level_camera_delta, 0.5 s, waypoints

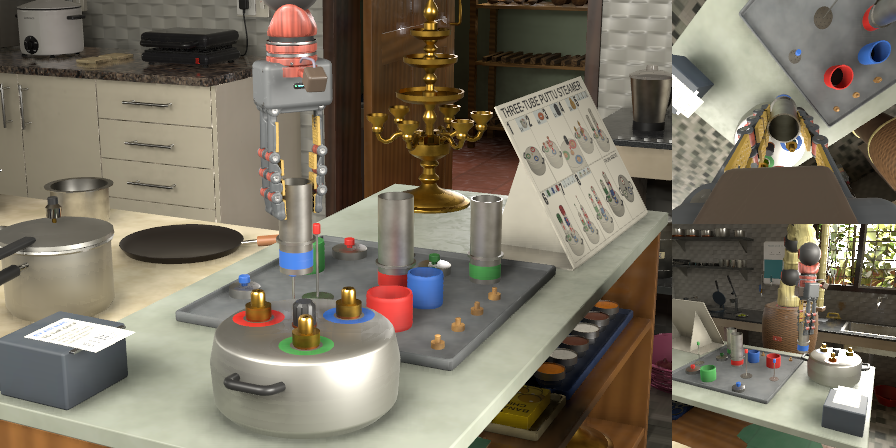R -57 348 1408, 0 100 1, 91 -1 42, 42. Base. Camera 571, 0 26 96, 100 1 0

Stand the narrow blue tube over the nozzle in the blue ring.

R555466409499500499494 B500500500
